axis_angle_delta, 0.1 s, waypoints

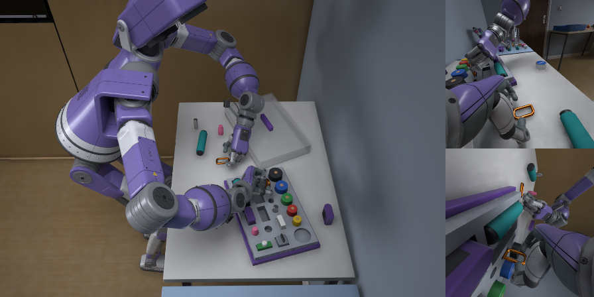R 469 -218 67, 86 21 -46, -26 96 -5, 13, tips 17 26 107, 18 64 108, 7 44 66, -10 42 59. L 327 -67 14, -48 -6 -88, -11 99 0, 25, tips 16 -19 107, 16 -75 107, 6 -44 74, -10 -41 66. Base. Camera 309 -1013 1141, 1 66 -75, 100 -1 0

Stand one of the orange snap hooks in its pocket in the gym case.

right position: 0.0 0.0 -0.4; rotation: -0.48 0.81 0.33 0.2; gripper: 0.0; thumb: 0.0 0.3 -0.1; index: 0.1 -0.5 -0.2; middle: 0.0 0.0 0.0; ring: 0.0 0.0 0.0
left position: 0.1 -0.1 0.0; rotation: 0.27 0.11 0.96 0.7; gripper: 2.6; thumb: 0.0 0.0 0.0; index: 0.0 0.0 0.0; middle: 0.0 0.0 0.0; ring: 0.0 0.0 -0.1
base: 0.0 0.0 0.0
